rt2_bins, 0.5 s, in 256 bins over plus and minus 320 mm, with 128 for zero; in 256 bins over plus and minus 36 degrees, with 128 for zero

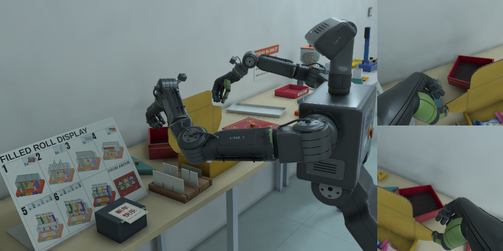R 596 -340 231, 6 38 -92, 99 -16 0, 22, tips 15 28 124, 21 65 126, 4 65 125, -12 66 122, -28 68 109. L 650 10 226, -5 -38 -92, -99 14 0, 22, tips 15 -28 125, 21 -65 125, 4 -66 126, -12 -66 122, -27 -68 110. Base. Camera -206 1211 740, 50 -80 -34, -86 -52 -5

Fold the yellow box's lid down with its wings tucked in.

0 127 131 121 128 128 127 197 128 128 128 128 128 128 128 128 128 128 128 128 128 128 128 127 123 121 128 128 126 196 128 128 128 128 128 128 128 128 128 128 128 128 128 128 128 128 128 128
